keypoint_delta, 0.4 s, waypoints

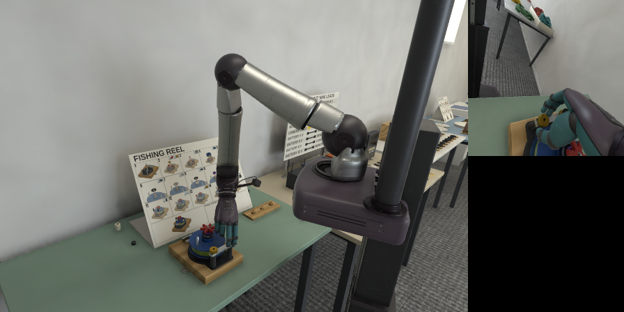R 24 627 876, 0 100 -5, 6 -5 -100, 30, tips 15 24 124, 23 69 125, 6 70 125, -10 40 66, -22 40 59. Base. Camera 732, 2 35 94, 100 -6 0

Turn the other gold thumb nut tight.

R500500499501499488499500512t500507500i500495500m500493500r500500499l500500500 B500500500
